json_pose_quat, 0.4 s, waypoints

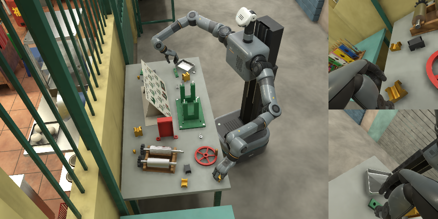R 445 -422 87, 2 3 -100, -98 21 -1, 26, tips 17 25 123, 25 68 125, 6 68 125, -14 68 121. L 602 636 60, 1 0 -100, -96 -26 -1, 48, tips 17 -14 123, 27 -79 124, 6 -79 124, -13 -40 67. Base. Camera 1110 1358 1547, -20 -65 -73, -92 38 -9
{"right": {"position": [0.445, -0.422, 0.087], "rotation": [0.018, -0.629, 0.777, 0.005], "gripper": 0.026, "thumb": [0.017, 0.025, 0.123], "index": [0.025, 0.068, 0.125], "middle": [0.006, 0.068, 0.125], "ring": [-0.014, 0.068, 0.121]}, "left": {"position": [0.602, 0.636, 0.060], "rotation": [0.002, -0.795, 0.607, -0.003], "gripper": 0.048, "thumb": [0.017, -0.014, 0.123], "index": [0.027, -0.079, 0.124], "middle": [0.006, -0.079, 0.124], "ring": [-0.013, -0.040, 0.067]}, "base": [0.000, 0.000, 0.000]}

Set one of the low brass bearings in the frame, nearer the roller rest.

{"right": {"position": [0.448, -0.399, 0.078], "rotation": [-0.004, -0.734, 0.679, 0.000], "ring": [-0.015, 0.068, 0.121]}, "left": {"rotation": [0.003, -0.793, 0.609, -0.004], "gripper": 0.049, "thumb": [0.017, -0.014, 0.124], "index": [0.026, -0.079, 0.124], "ring": [-0.013, -0.040, 0.066]}}
